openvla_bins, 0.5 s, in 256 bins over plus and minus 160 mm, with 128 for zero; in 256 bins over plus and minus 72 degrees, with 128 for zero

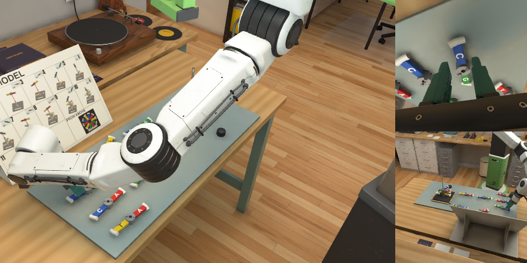R -350 158 1083, 14 58 80, -72 -50 49, 34. Base. Camera 1683, 10 -77 -63

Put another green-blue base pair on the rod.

128 136 136 128 128 128 92 128 128 128
